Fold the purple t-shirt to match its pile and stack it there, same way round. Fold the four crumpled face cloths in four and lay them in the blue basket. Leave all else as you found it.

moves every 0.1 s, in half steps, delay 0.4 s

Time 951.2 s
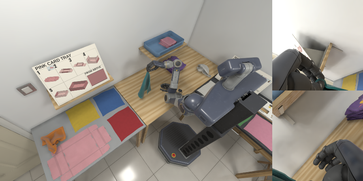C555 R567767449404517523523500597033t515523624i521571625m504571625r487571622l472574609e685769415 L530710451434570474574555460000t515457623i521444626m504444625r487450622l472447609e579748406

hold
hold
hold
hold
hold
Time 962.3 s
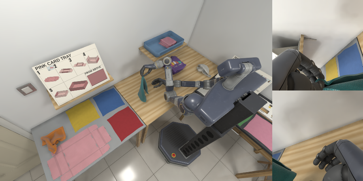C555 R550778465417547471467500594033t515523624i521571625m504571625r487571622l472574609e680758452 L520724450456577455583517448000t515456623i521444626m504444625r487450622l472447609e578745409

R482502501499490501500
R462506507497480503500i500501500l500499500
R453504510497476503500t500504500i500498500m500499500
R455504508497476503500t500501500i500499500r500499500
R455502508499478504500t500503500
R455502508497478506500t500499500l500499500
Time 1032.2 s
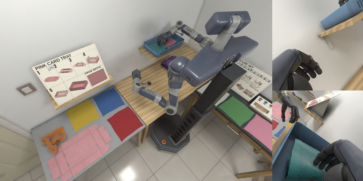C555 R567708537467593482419462455033t515523625i521570625m504570625r487570621l472572610e663687516 L510735458510581558510557419035t515478624i521428626m504428625r487428622l472425609e570727372

R511472506t500499500i500502500m500502500r500502500l500502500
R508470506i500501500m500501500
R510468504t500498500i500501500m500501500r500502500l500502500
R514458497m500501500
R517450489500502500500t500498500i500501500r500502500e516478507
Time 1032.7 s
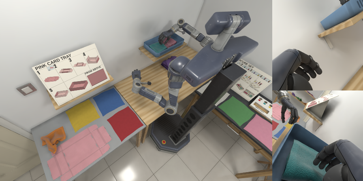C555 R570703540467593482419462455033t515523624i521571625m504571625r487571621l472574610e664684517 L510735458510581558510557419035t515478624i521428626m504428625r487428622l472425609e570727372

R520446486i500501500m500501500e520476506
R520446486500502500500t500498500i500502500m500501500l500501500e517476506
R518446487m500501500
R516450487i500501500
R508468492
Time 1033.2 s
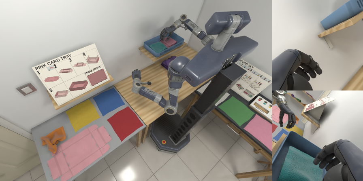C555 R574691539467593482419462456037t515521624i521573625m504573625r487574621l472575610e667679518 L510735458511581558510557419035t515478624i521428626m504428625r487428622l472425609e570727372

R504490496
hold
hold
B499500500
B492500501
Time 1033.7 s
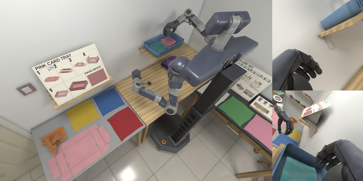C555 R577681537467593483418462456040t515519624i521574625m504574625r487574621l472576610e670675519 L510735458510581558510557419035t515478624i521428626m504428625r487428622l472425609e570727372

B478500501
B463500502
B452500503
B445500504
B443500504
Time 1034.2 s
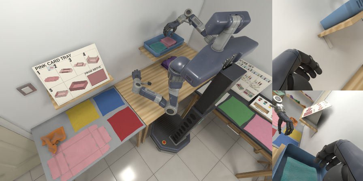C555 R578682535467593482418462456040t515519624i521574625m504574625r487574621l472576610e672676516 L511735456511581558510557418035t515478624i521428626m504428625r487428622l472425609e572727369

B445500503
B453500503
B465500502
B479500501
hold
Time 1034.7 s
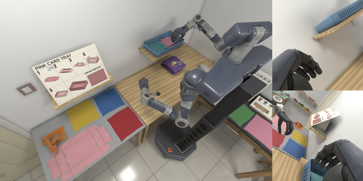C555 R594681507467593482419462455040t515519624i521574625m504574625r487574621l472576610e686676492 L528734427509581559511558419035t515478624i521428626m504428625r487428622l472425609e589727344

hold
hold
hold
hold
hold
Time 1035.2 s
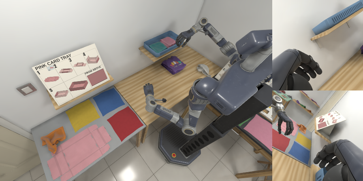C555 R598682500467593482419462455040t515519624i521574625m504574625r487574621l472576610e691676484 L533735420509581558511557419035t515478624i521428626m504428625r487428622l472425609e594727335

hold
hold
hold
hold
hold
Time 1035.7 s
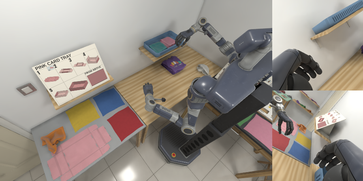C555 R599681499467593482419462455040t515519624i521574625m504574625r487574621l472576610e692676484 L533734419509581558511557419035t515478624i521428626m504428625r487428622l472425609e594727335

R503506494e500508500 L501506496e500508500
R503518494e500522500 L501520496e499522501
R501532499e497534500 L503532497e500536503
R500542500e497542500 L501542499e500542503
R500550500e499548499 L500552500e500542500
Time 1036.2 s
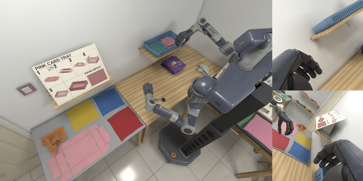C555 R598682500467593482419462455040t515519624i521574625m504574625r487574621l472576610e692676484 L533735420509581558511557419035t515478624i521428626m504428625r487428622l472425609e594728335

R500550497e499546499 L501550499e501540499
R501542496e500542500 L501542496e500540500
R501538496e500540500 L501538496e500542503
R503538497e499540501 L501540499e500542503
R501540499e497540500 L501540499e500542503
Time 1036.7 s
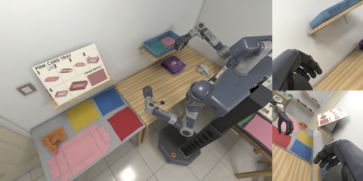C555 R598696500467593482419462455040t515519624i521574625m504574625r487574621l472576610e692688484 L533749420509581558511557419035t515478624i521428626m504428625r487428622l472425609e595738335

R501540499e497540500 L501540499e500542503
R500538497e497540500 L501540499e500542503
R500536497e499538501 L501538499e500542503
R500538497e499540501 L501538499e499542501
R501540499e497542500 L501540499e499542501
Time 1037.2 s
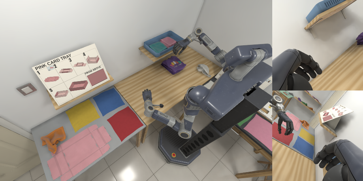C555 R599707500467593482419462455040t515519624i521574625m504574625r487574621l472576610e692699483 L533760419509581558511557419035t515478624i521428626m504428625r487428622l472425609e595749335

R501540499e497540500 L500540497e500542503
R500536497e499538501 L500538497e500542503
R500530497e499534501 L501530499e499542507
R501518496e497524503 L501518499e499534507
Le499516504
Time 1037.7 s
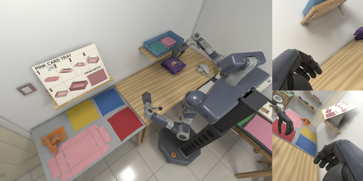C555 R598717500467593482419462455040t515519624i521574625m504574625r487574621l472576610e692710484 L533770419509581558511557419035t515478624i521428626m504428625r487428622l472425609e594761335

R501500499
hold
L501502499
hold
R504502499500504500500
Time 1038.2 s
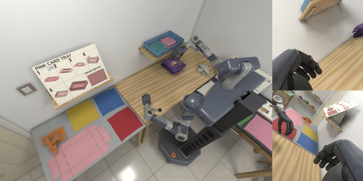C555 R598721500467593482419462455040t515519624i521574625m504574625r487574621l472576610e691716484 L533774419509581558511557419035t515478624i521428626m504428625r487428622l472425609e594767335

R520510506500516497500
R538518513499526496500
R545522517499530496500
R545522517499532496500
R542522517499532496500e552514473
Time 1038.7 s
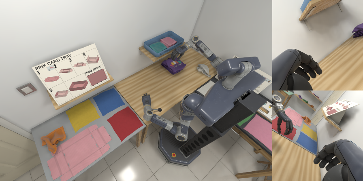C555 R600723501467593484417463459040t515519624i521574625m504574625r487574621l472576610e694717483 L533775420509581558511557419035t515478624i521428626m504428625r487428622l472425609e594767335

R542522517497532494500
R542522517499532493500
R542522517500532494500
R542524517499532496500
R542522517499532496500e538508470
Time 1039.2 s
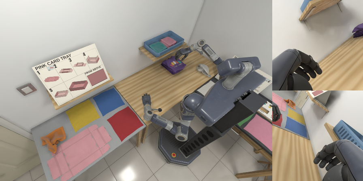C555 R612729506468594492407467487040t515519624i521574625m504574625r487574621l472576610e708722476 L533774420509581558511557419035t515478624i521428626m504428625r487428622l472425609e594767335

R541522516499532493500
R542522517499532493500
R541522518499532496500
R541522518499532496500
R541522516499532493500
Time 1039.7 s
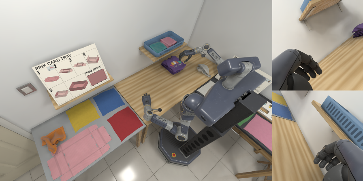C555 R625736512472596500406472519040t515519624i521574625m504574625r487574621l472576610e719725467 L533774419509581558511557419035t515478624i521428626m504428625r487428622l472425609e594767335

R542522517499532493500e525502475
R541522518500532494500e524500476
R541522518500532494500e520502477
R541522516499532496500
R541522516497532494500
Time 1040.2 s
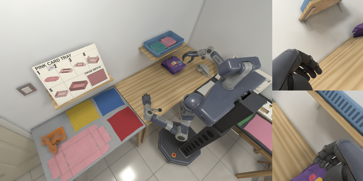C555 R635742517477597506414477545040t515519624i521574625m504574625r487574621l472576610e726728459 L533775420509581558511557419035t515478624i521428626m504428625r487428622l472425609e594767335

R541522518499532493500
R541522518500532494500
R541522518499532496500
R541520518497532494500e506502492
R541522518499532493500e504500493
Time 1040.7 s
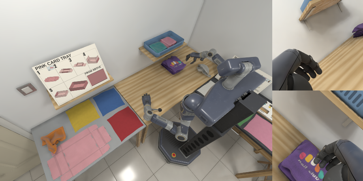C555 R647749523485598510431482570040t515519624i521574625m504574625r487574621l472576610e730729453 L533774419509581558511557419035t515478624i521428626m504428625r487428622l472425609e594767335

R541522516500532494500e501506490
R541518504501532496500
R541512496503532497500
R540510492504532499500
R542512492504532499500
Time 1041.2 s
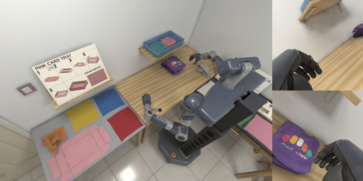C555 R660756529494599513457486589040t515519624i521574625m504574625r487574621l472576610e731731450 L533774420509581558511557419035t515478624i521428626m504428625r487428622l472425609e594767335

R542512492503530500500
R541512493503530500500
R541512493504532499500e496520479
R540512492504532499500e496518479
R541512490504532499500e494520480
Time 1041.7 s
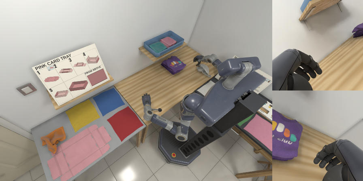C555 R672759527499599517485483597040t515519624i521574625m504574625r487574621l472576610e731737442 L533775419509581558511557419035t515478624i521428626m504428625r487428622l472425609e594767335

R542512492504532499500
R541512493503532500500
R541512493503532500500
R541514493504532499500
R541514493504532499500
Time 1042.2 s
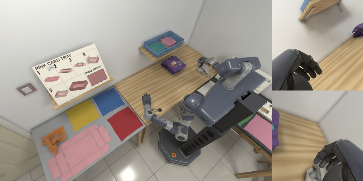C555 R683763526505598520515479597040t515519624i521574625m504574625r487574621l472576610e729743436 L533775419509581558511557419035t515478624i521428626m504428625r487428622l472425609e594767335

R541512493504532499500e492510492
R541510493504532499500
R541512493503530500500
R537512494503528500500
R524506496501518499500
